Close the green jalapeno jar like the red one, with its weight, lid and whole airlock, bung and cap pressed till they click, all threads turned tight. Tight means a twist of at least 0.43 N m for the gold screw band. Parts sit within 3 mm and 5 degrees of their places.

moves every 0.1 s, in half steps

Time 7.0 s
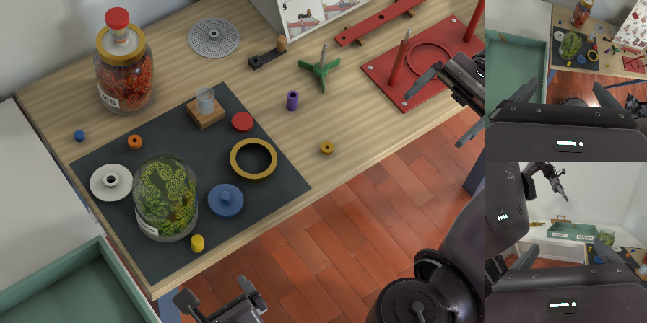C559 R591787444428507431431487571110e705799450 L497771352482573566583475550110e562758268

R502500499 L502498499
B503503505
B509512519
B517524537
B523534551
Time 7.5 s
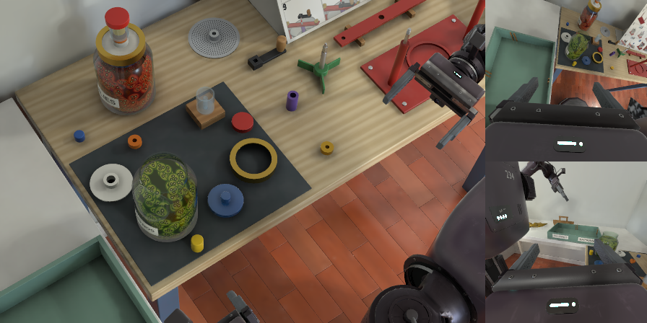C559 R578787441434506425425487565110e694799454 L491770343476573564579476557110e561758264

L484508495 B527540559
B528542561
B526538556
B520530546
B513519530
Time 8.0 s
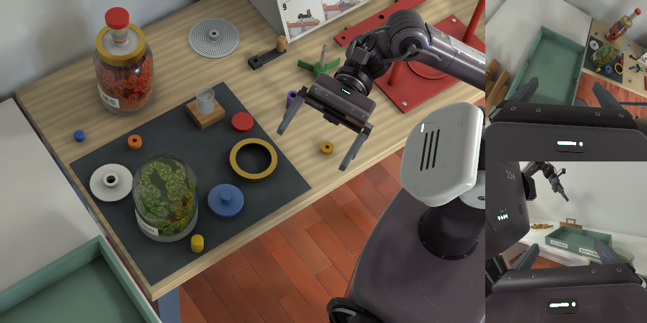C559 R538787428450507414414488549110e648799465 L472771314465573559566475571110e559758251

B505507512
hold
hold
hold
hold
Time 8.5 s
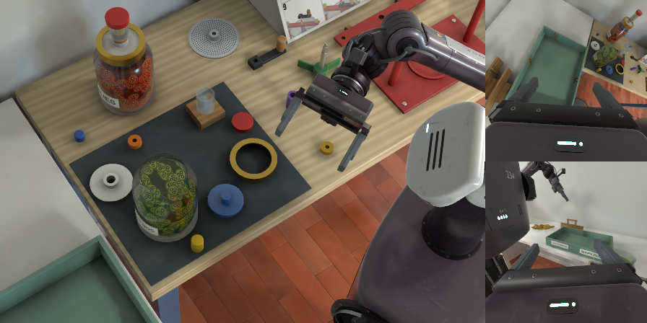C559 R537787427451507413413487548110e644798465 L473770312463573558565476572110e560758250

R495498495
hold
hold
hold
hold
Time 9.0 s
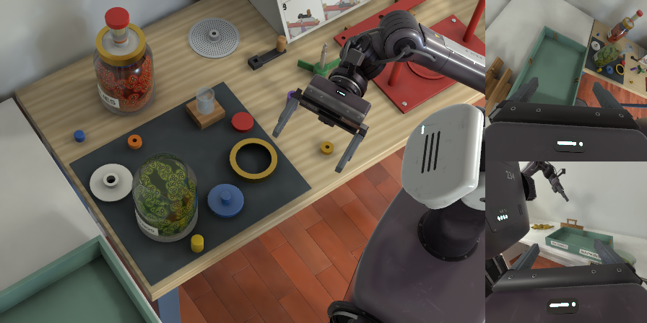C559 R536787426451507413413487548110e644799465 L472771311464573558565475572110e559758249

hold
R497500497
R494502491502498498500
R493504487501498496500
R491504486503498495500
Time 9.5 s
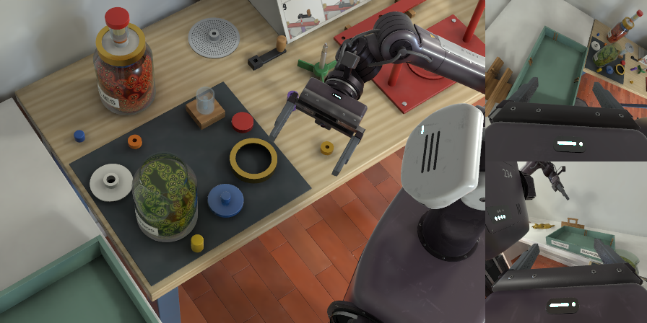C559 R535788424453509412412489547110e642798467 L472771311464573558565475572110e559758249

R488506484503498493500e482500512
R485508481505498493500e478502513
R483510477504498491500
R482512475506498490500
R482516473508498488500e474490522
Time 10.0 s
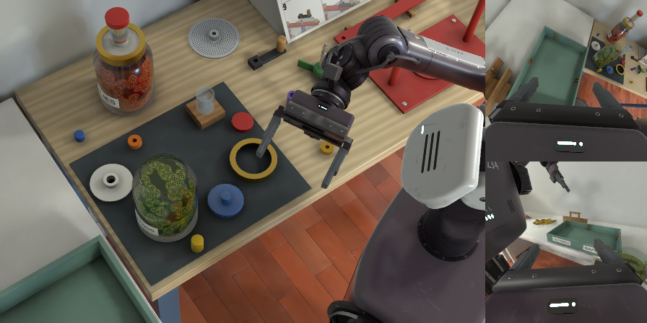C559 R529791419456517412410494544110e636797471 L472771311464573558565475572110e559758249

R484518473510498488500e473484525
R484522475509500486500e473482525
R483526477511502485500e473480525
R483528479513504485500e473476525
R485530481515504482500e473472525
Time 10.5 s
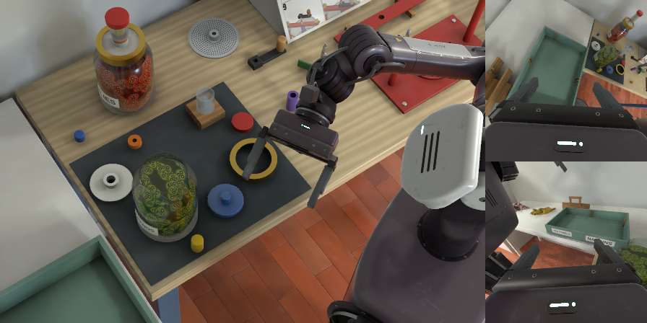C559 R524798412459532415411503545110e628792478 L472771311464573558565475572110e559758249

R487534487515506482500e475470524
R488536492515508482500e478468521
R489538498516512482500e480464521
R491540506519514484500e482462518
R493542514519514484500e487462517
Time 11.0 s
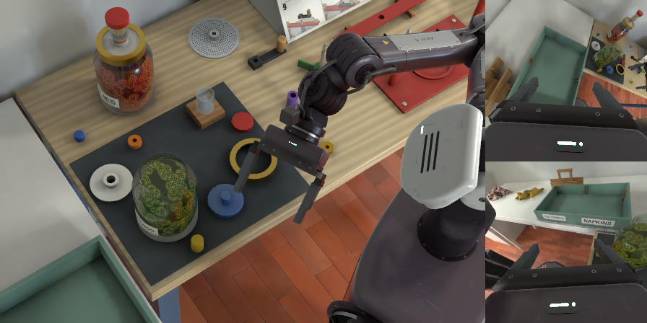C559 R520809411458552426417510555110e622783484 L472771311464573558565475572110e560758249

R494542520517516484500e489460515
R495540526517518486500e492462512
R497538531517520486500e492464510
R500536535517522486500e498464509
R501532541516524488500e501464506
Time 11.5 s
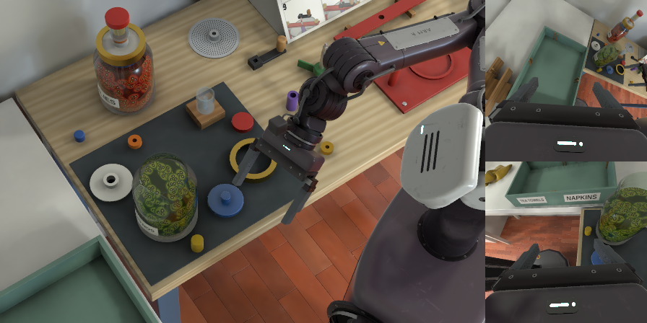C559 R519820420454569444431511571110e620773487 L472771311464573558565475572110e560758249

R501530543514524491500e507464505
R502526545514524491500e503470503
R502522547513524493500e504474501
R504520544511522493500e506476501
R505516542511520495500e508478500
